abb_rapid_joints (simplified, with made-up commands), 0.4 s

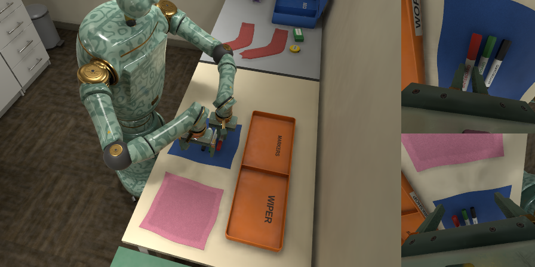R joints 87 44 -79 111 119 -116 3, 480 -189 109, -1 0 -100, -98 -19 1, 110. L joints 82 3 -81 75 104 -112 27, 518 -31 43, 0 0 -100, -98 -20 0, 18. Torso joints 234. Base. Camera 819 -796 1091, -29 55 -78, 89 46 -1
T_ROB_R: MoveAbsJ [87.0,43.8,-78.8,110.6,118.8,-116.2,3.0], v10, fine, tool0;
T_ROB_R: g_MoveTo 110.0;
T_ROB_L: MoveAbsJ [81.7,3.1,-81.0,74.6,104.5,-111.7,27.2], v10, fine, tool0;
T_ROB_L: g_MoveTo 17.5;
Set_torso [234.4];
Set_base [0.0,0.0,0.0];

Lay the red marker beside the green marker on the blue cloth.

T_ROB_R: MoveAbsJ [87.0,43.8,-78.8,110.6,118.8,-116.1,2.9], v10, fine, tool0;
T_ROB_L: MoveAbsJ [78.8,2.2,-81.4,72.1,100.2,-108.5,24.3], v80, fine, tool0;
T_ROB_L: g_MoveTo 0.0;
Set_base [-0.1,-0.1,0.0];
